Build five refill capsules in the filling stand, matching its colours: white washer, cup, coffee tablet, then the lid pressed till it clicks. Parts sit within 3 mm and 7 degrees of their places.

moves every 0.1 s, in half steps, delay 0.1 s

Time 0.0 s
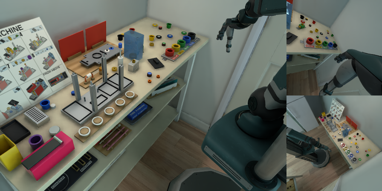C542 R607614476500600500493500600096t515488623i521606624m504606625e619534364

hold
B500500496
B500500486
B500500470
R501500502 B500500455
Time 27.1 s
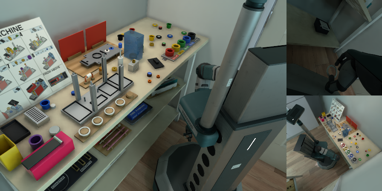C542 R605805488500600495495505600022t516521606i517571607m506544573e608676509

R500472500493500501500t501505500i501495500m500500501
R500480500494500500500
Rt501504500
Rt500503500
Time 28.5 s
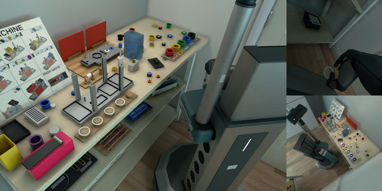C542 R618800489499600491513509599011t518528606i517565608m506544574e626671512

B500500487
R499500498
hold
R500500500
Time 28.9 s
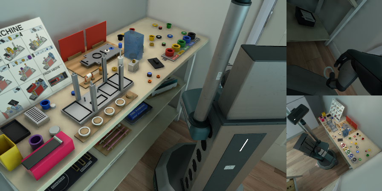C542 R620800488498600491517509598012t518528607i518565608m506544574e628671512

hold
hold
R501490507486500502500
R502480514473500505500
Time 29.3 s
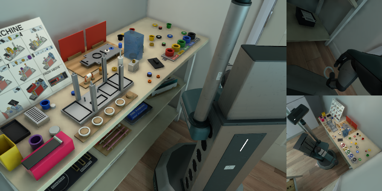C542 R620800489498600491517509598012t518528607i518565608m506544574e628671512

R500474518466498506500
R502476517464498504500
R502476517464500504500
R502478517464500504500
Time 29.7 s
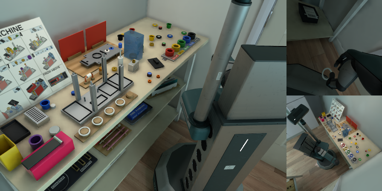C542 R620795491495594467515533593012t518528607i518565608m506544574e628653517

R500480516464500504500
R502480514464500504500
R502480514464500504500
R502482514464500504500
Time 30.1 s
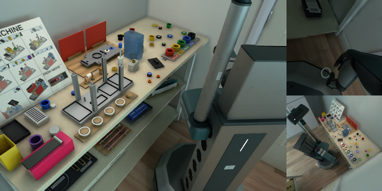C542 R620790493491583445513556582012t518528607i518565608m506544574e628644518

R502484514464500504500
R500484513464498504500
R501486510464498504500
R501486510464500504500
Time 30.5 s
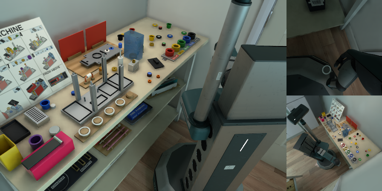C542 R620786495489566426510575566012t518528607i518565608m506544574e628642518

R501488510464500504500
R501490510464500504500
R501492507464500504500
R501492507464500504500
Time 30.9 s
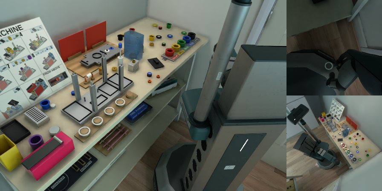C542 R620783497487548413507588548012t518528607i518565608m506544574e627645518

R501494507464500504500
R500494506464500504500
R501496504466500506500
R500498503467498505500
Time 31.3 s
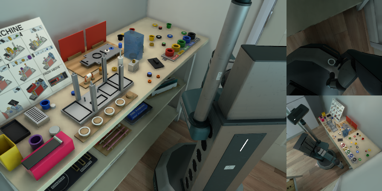C542 R621781498485522404504598521012t518528607i518565608m506544574e627658516

R500500500477500504500
hold
hold
hold
